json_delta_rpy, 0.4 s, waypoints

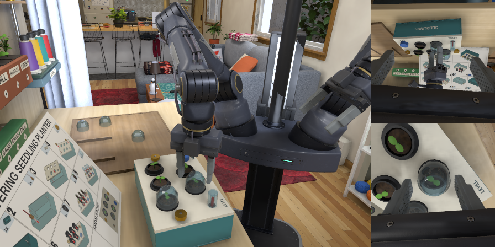R 524 -171 983, 0 0 -100, -2 100 0, 60. L 387 87 1123, 27 -62 -73, 91 40 0, 110. Base. Camera 1045 -21 1364, -86 -29 -41, -33 94 2

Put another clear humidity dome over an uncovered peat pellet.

{"right": {"position": {"x": -54.4, "y": -58.5, "z": 30.1}, "rotation": {"roll": -0.2, "pitch": -0.5, "yaw": -2.7}, "grip": 0.59}, "left": {"position": {"x": -0.4, "y": 0.1, "z": 0.2}}, "base": {"forward": 0.1, "left": 0.1, "turn_left": 0.0}}
